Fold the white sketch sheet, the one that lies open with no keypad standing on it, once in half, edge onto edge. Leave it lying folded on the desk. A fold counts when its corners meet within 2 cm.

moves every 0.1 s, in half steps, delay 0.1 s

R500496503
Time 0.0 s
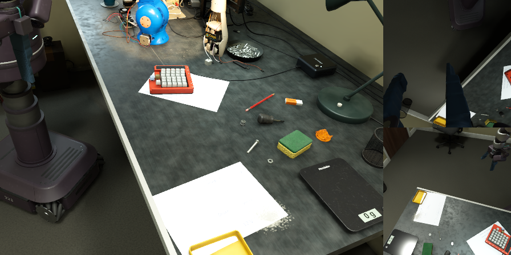C540 R397627434499600500536500593116e376502463

R508496500499500499500
R524494496497502494496
R550490490494504491500
R575486485493506487497
R592486482492506483500
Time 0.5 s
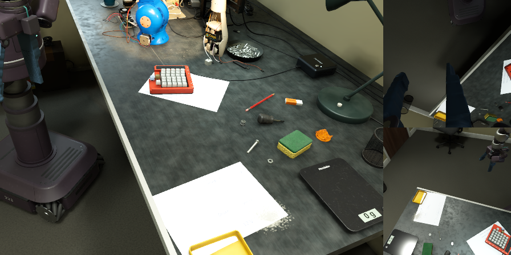C540 R406626432503600498538501593110e378502464

R601484477490508482496
R603482477489508480500
R605484478490508479497
R602484478490508479500
R605482475489508480497
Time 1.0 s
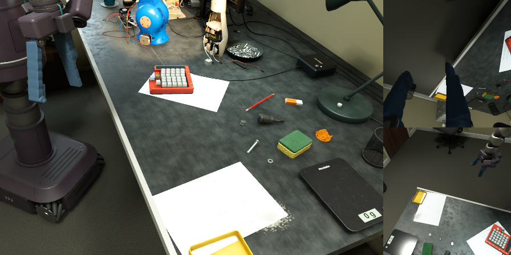C540 R434623426519598490545501590102e388504465

R605480475487508479500
R606482477487508479497
R603482477487508479500
R605482478489508477497
R605482478489508477500
